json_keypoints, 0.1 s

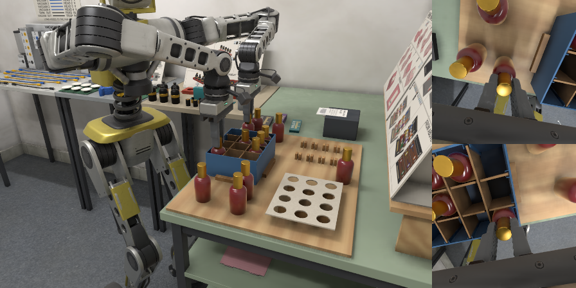R 367 30 110, 0 0 -100, 38 -93 0, 21. L 283 252 97, -1 0 -100, 38 -93 0, 21. Base. Camera 960 -537 478, -66 62 -42, 69 72 -3
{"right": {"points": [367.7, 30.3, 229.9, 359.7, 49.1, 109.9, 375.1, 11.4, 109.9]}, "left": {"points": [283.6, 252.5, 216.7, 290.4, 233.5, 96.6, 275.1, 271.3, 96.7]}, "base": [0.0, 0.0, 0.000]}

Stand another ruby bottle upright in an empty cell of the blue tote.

{"right": {"points": [367.7, 30.3, 221.7, 363.6, 39.6, 101.7, 371.1, 21.0, 101.7]}, "left": {"points": [283.5, 252.5, 215.9, 286.6, 243.2, 95.9, 279.0, 261.7, 96.0]}}
